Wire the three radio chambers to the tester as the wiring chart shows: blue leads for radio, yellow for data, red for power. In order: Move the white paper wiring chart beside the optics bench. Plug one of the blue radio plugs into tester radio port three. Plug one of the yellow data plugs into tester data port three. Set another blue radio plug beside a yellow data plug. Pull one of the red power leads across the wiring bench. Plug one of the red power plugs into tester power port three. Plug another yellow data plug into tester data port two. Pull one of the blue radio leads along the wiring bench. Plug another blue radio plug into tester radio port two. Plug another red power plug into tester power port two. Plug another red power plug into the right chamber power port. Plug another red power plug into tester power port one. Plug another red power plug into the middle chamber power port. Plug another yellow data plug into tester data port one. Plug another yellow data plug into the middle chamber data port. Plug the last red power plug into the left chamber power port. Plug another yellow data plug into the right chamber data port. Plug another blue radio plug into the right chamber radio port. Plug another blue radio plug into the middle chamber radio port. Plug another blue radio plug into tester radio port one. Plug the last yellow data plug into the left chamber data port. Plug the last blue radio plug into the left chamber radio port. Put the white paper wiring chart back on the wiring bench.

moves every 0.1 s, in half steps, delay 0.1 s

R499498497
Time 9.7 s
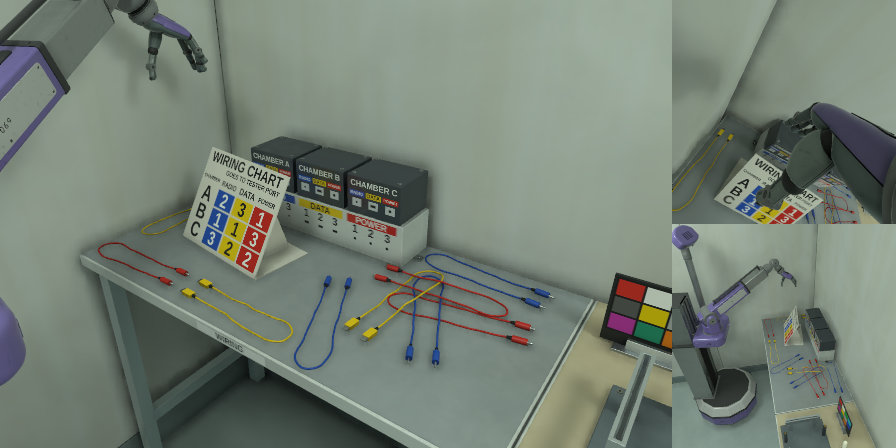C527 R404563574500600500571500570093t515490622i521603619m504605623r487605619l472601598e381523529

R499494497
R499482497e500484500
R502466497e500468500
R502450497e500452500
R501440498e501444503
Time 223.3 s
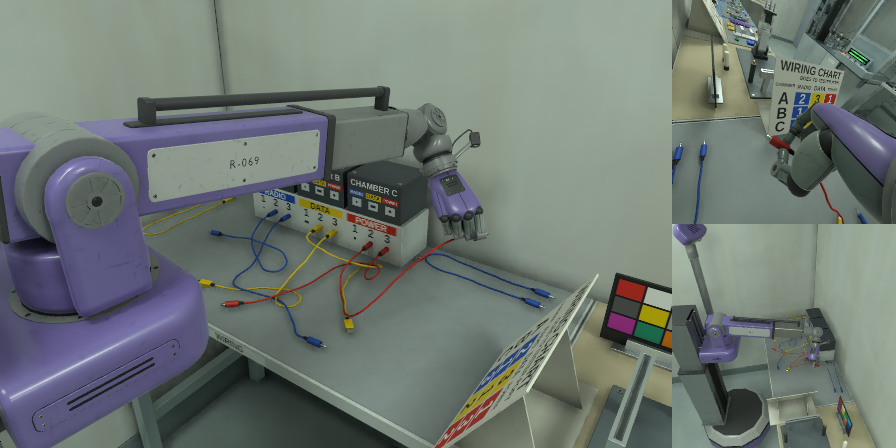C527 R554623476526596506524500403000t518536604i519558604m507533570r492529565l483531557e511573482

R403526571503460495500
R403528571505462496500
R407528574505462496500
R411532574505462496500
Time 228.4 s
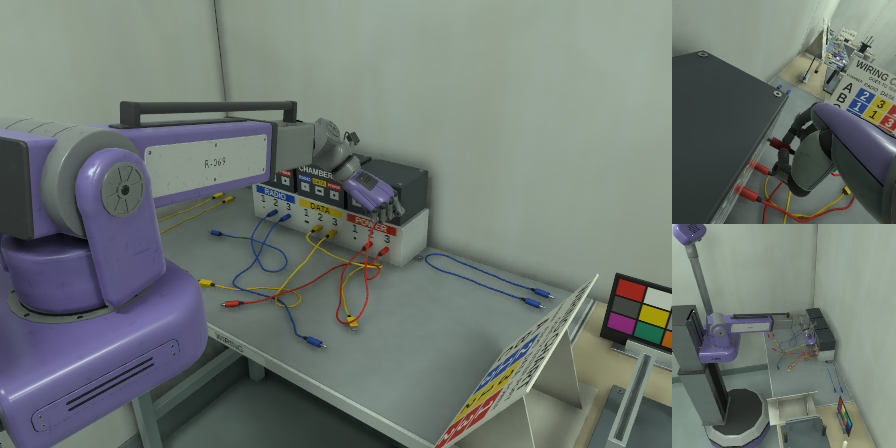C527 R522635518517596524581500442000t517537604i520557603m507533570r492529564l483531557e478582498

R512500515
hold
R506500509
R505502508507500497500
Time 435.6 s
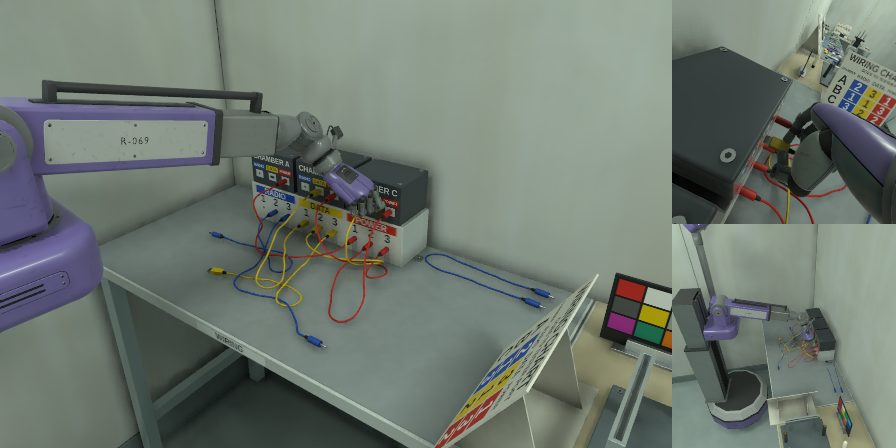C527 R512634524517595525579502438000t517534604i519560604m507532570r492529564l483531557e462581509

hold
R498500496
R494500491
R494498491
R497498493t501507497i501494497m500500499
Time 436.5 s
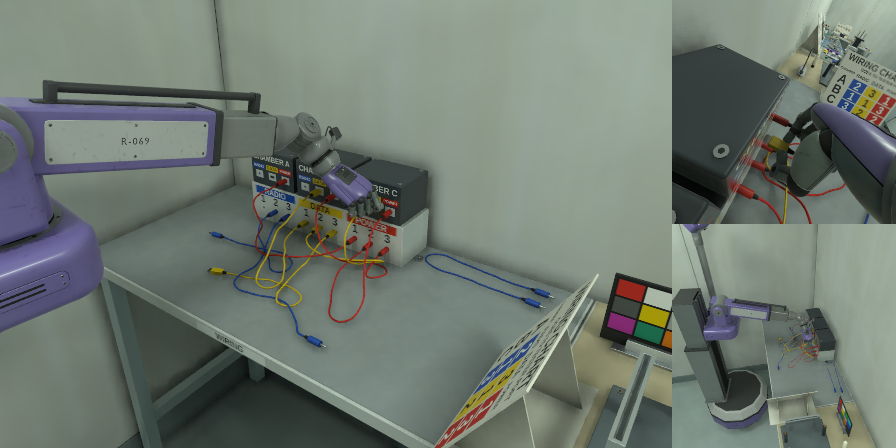C527 R511634523517595525579502439000t519534605i519561604m507532570r492529564l482530557e461581508

hold
hold
R499500497502498501500
R501502498502498504500
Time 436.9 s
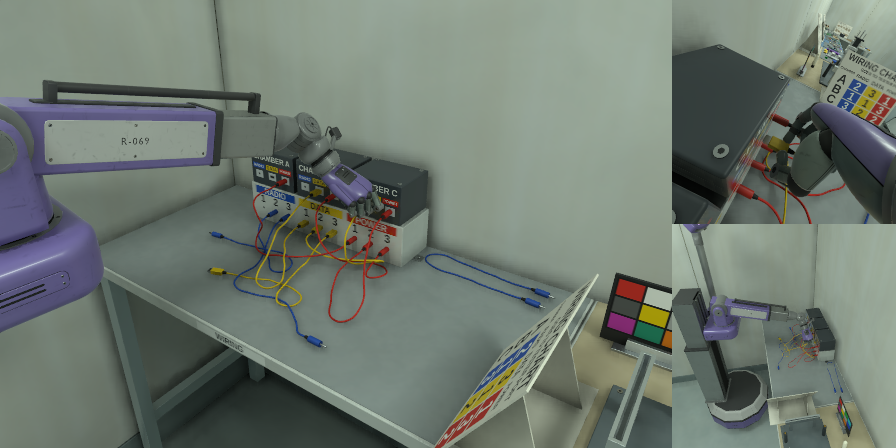C527 R511634523517595525579502439000t518534605i519561604m507532571r492530565l483530558e461581507

hold
R503500502
R503498502
R504498505
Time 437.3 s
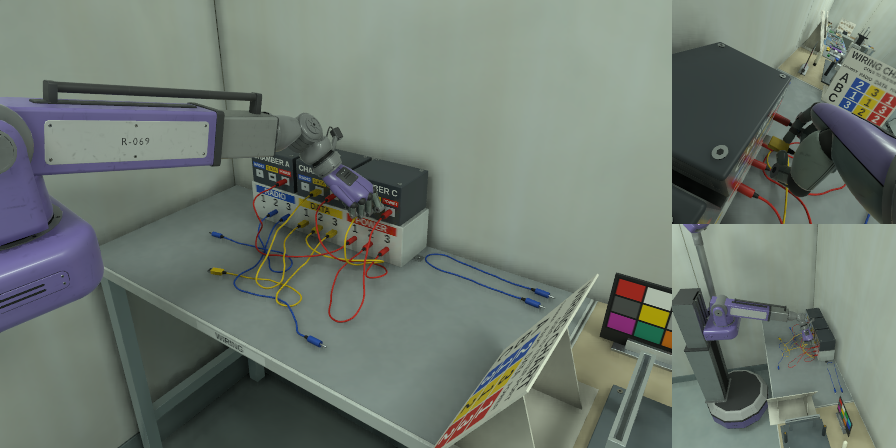C527 R511634524515595526579504439000t518534605i519561604m507532571r492530565l483530558e462581507

R505498503
hold
R502498501
Rt501505497m500500501r499500499
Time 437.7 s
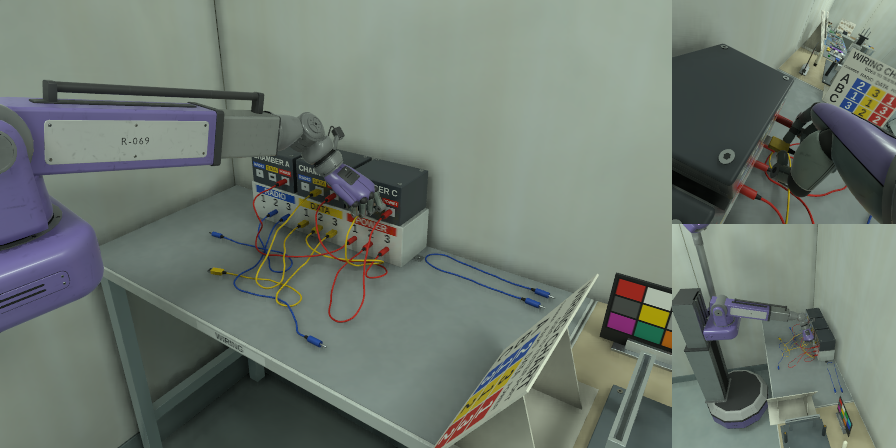C527 R512634524515595526579504439000t517534605i519561604m507532571r492530565l483530558e463581508

hold
Rt502506497i501494497m500500499l501501500
Rt501507497i501493497
Rt501508496i501492496r500500498
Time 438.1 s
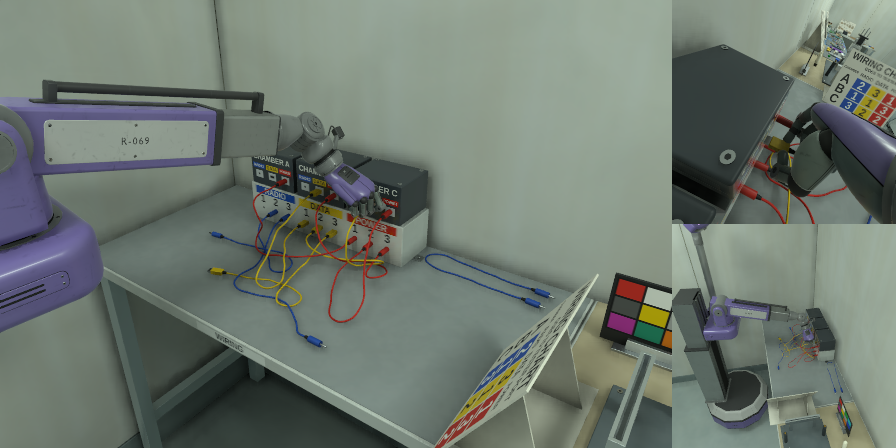C527 R512634524515595526579504439000t518534604i519561604m507532571r492529565l483531558e463581508

Rt501509496i501491496m500500499l501500500
Rt502510495i502491495
hold
Rt502514492i503487492
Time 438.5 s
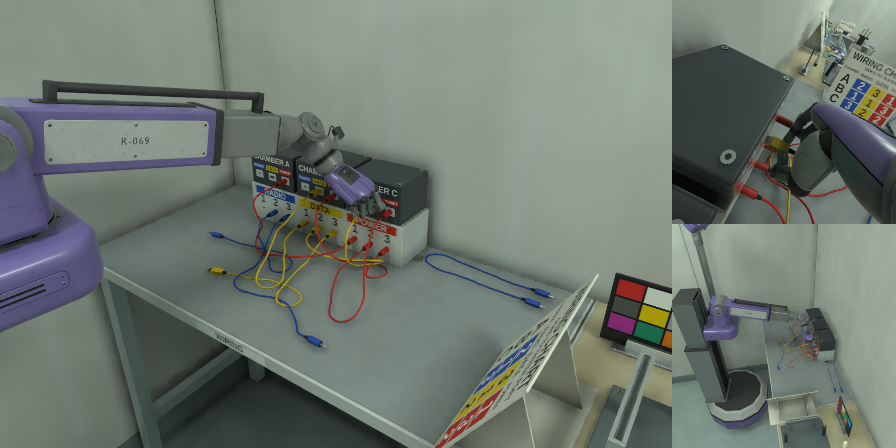C527 R512634524515595526579504439000t517534604i519560604m507532570r492529564l483531557e463581508

R502502501503500499500t502517490i503485490
R503504502507500497500
R504502505512500496500t503517490
R506500509517502496500
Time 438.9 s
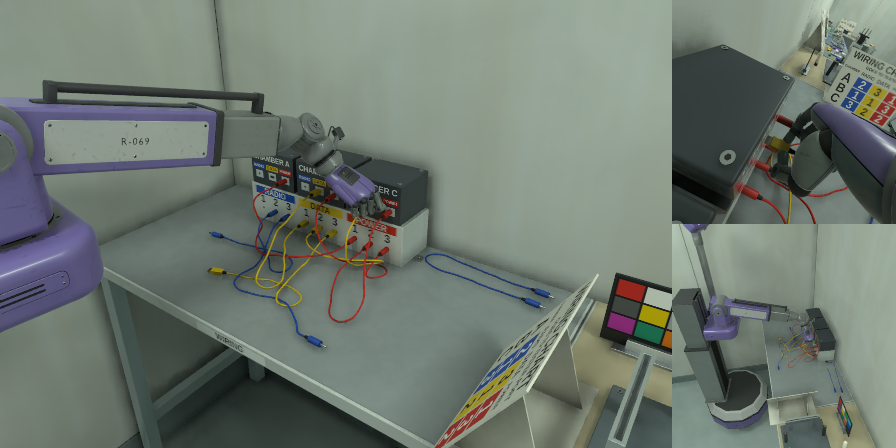C527 R512635525516595528579504439000t517535604i519560603m507532570r492529564l483531557e463581507

R507500511519502496500
R510500514517500496500
R509500515
R509500515
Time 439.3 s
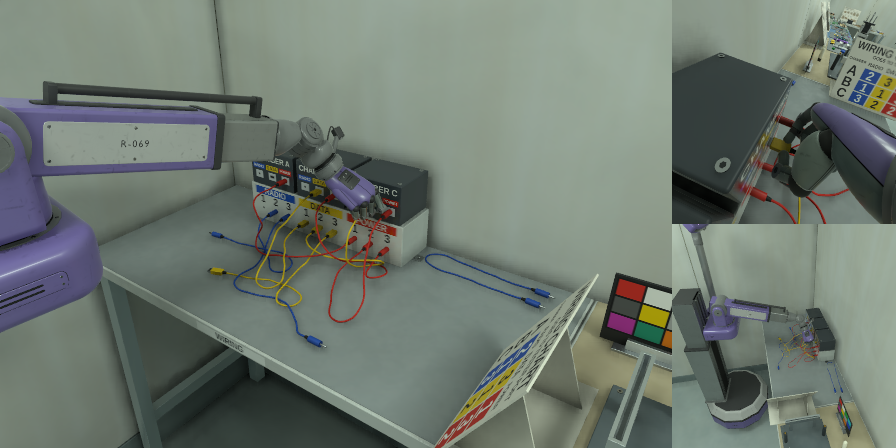C527 R513634526519590538579509439000t516535604i519560603m507532570r492529564l483531557e463582504

hold
hold
hold
R504500509500500500500
hold
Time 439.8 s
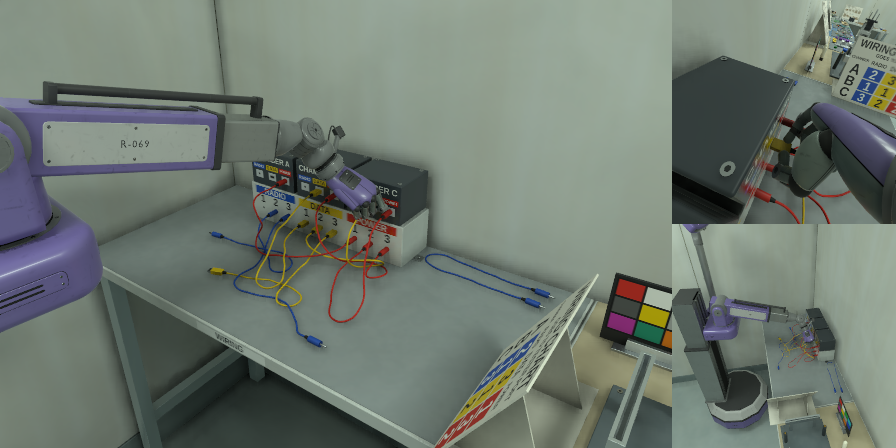C527 R514634527519590539579509439000t516535604i519560603m507532570r492529564l483531557e463582505

hold
R502500504t504513493i502489494
R499500502t502504498i501496498r500500499l501500500
R498500499t500499500i500501500r500499500l500499500
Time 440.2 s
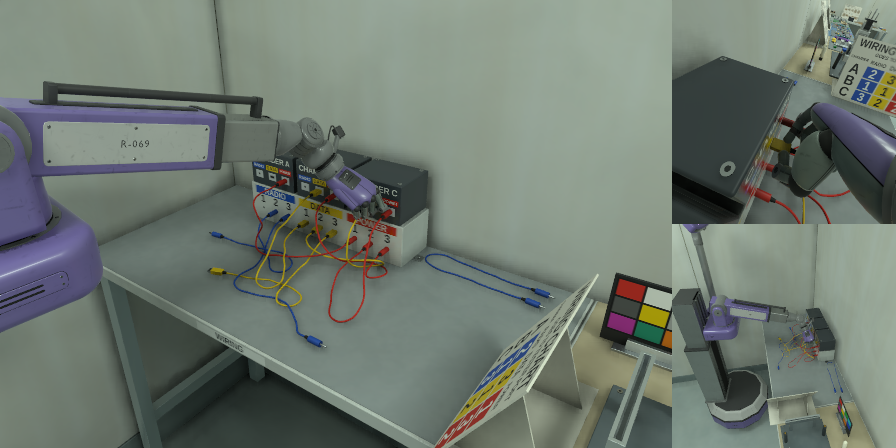C527 R513634527519590539579509439000t516535604i519561604m507532570r492529564l483531557e462582505

R498498499r499500500l500500501
R498494499t499499500r500501500l500501500
R496488495t500499500i500500499r500501500l500501500
R491474487t500497500i500502500
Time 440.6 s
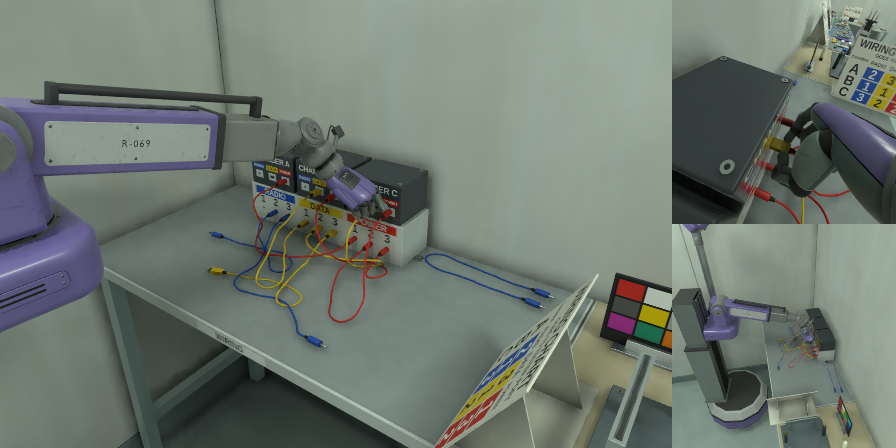C527 R513633526519590539579509439000t516533604i518563604m507532570r492530564l482531557e462581504

R487462480500502500500t500498499i500501500m500500501r500500501l501500501
R480460471500512500500m500500504r500500503l500500502
R472470461497526501500t501500500m499502509r499499506l501499506
R462482441495542504500m499502509r499500504l500501509
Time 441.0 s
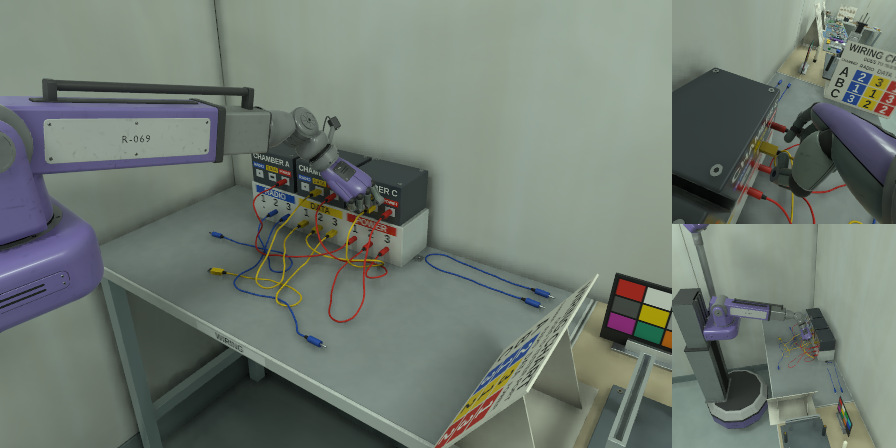C527 R510627522522590537574509434002t516531604i518564604m507533575r492529568l482531559e458576502

R451494420492554505500m500501504r499500503l500501505
R444508404492558505500t501500500i500500501m500501506r500501503l500501503
R443520398492558505500r500501503l500501502
R444528397493556507500m500501505r500501503l500501503
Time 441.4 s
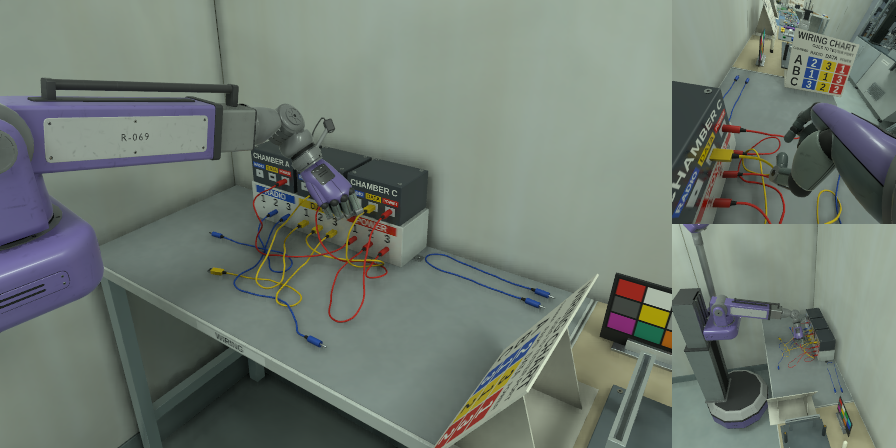C527 R500628505530592524546508411003t517531604i518564605m507534583r492530573l482532565e452575498

R446534398495554508500m500501503r500501503
R448540399495552508500m500501502r500501503l500501502
R449544400495552508500m500501502l500501502
R451548401495552508500m500501501r500500502l501500504
